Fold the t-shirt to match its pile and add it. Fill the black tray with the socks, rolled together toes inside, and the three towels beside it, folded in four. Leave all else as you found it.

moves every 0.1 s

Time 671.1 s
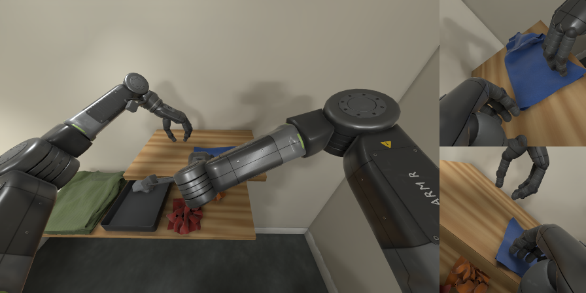C535 R480592338498594534492466594062t515508624i521585626m504585625r488586622l473588609e558531309 L460578372505600501401505490027t515474624i521433625m504432625r487431621l472429609e405553305 E500535

R501500500
hold
R501500498
R501501496502500501500
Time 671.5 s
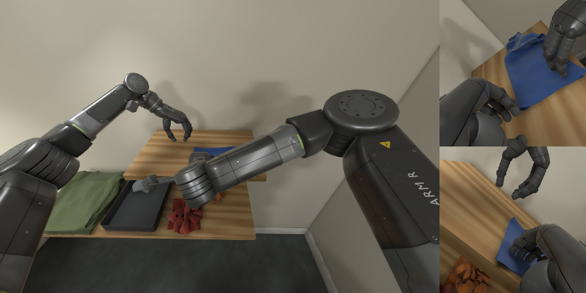C535 R480593338497594535492465593062t515508624i521585626m504585625r488586622l473588609e558531309 L460578372505600501401505490027t515474624i521433625m504432625r487431621l472429609e405553305 E500535

R501502494504500501500
R502502493506500501500
R502502493507501501500
R502503492507500501500
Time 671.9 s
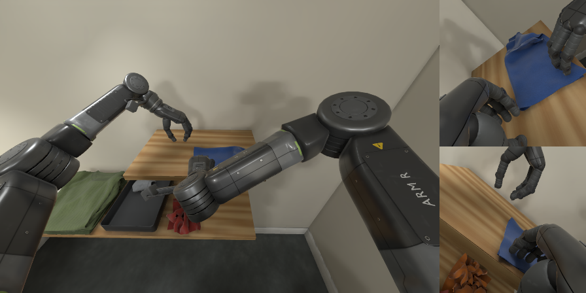C535 R481594336496591541493459591062t515508624i521585626m504585625r488586622l473588609e556532309 L460578372505600501401505490027t515474624i521433625m504432625r487431621l472429609e405553305 E500535

R502504491507500501500
R502504491508500500500
R501503492508500500500
R501503492508500501500
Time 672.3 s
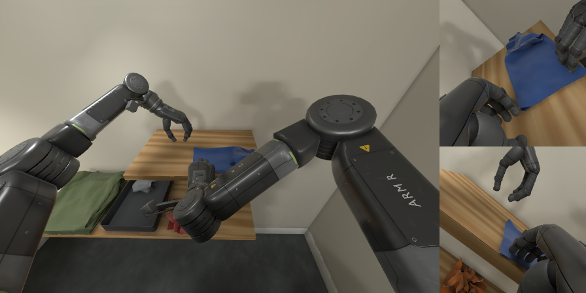C535 R481595333496586551493448585062t515508624i521585626m504585625r488586622l473588609e553533310 L460578372505600501401505490027t515474624i521433625m504432625r487431621l472429609e405553305 E500535

R502503492507500501500
R502503493507500501500
R502503494506500501500
R501503494505500500500i500499499
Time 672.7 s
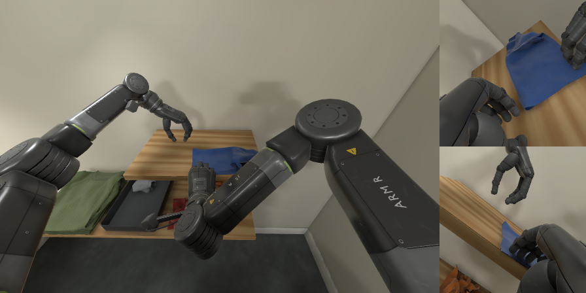C535 R481597332495581558494441581063t515508624i521586626m504586625r488586622l473588609e549535310 L460578372505600501401505490027t515474624i521433625m504432625r487431621l472429609e405553305 E500535

R501502496504500500500
R501501497
hold
Rm500498500
hold
R501499499
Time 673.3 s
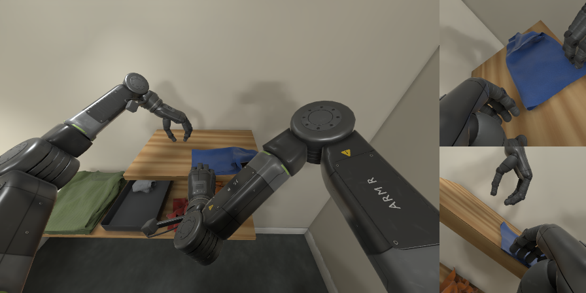C535 R481597331495579561494438579063t515508624i521586625m504586625r488586622l473588609e547536310 L460578372505600501401505490027t515474624i521433625m504432625r487431621l472429609e405553305 E500535

R501497500i500498501
R501494501
R501494505i500498501m501498500
R501496509
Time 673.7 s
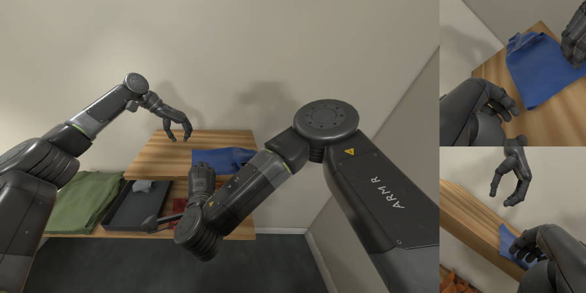C535 R481596332495579561494439579061t515508624i521584626m504584625r488586622l473588609e548536310 L460578372505600501401505490027t515474624i521433625m504432625r487431621l472429609e405553305 E500535

R500499509i500501500m500501500
R501501506
R501501502
hold
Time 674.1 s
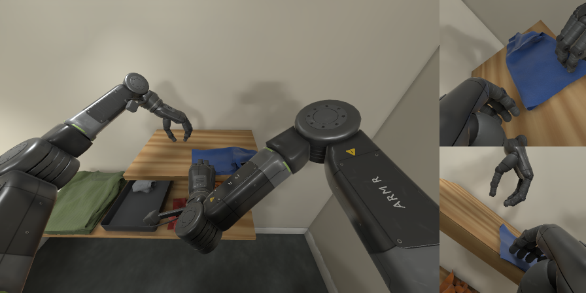C535 R481596335495579561494439579062t515508624i521585626m504585625r488586622l473588609e549536310 L460578372505600501401505490027t515474624i521433625m504432625r487431621l472429609e405553305 E500535

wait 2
R501500499
R501501500
hold
R501501500
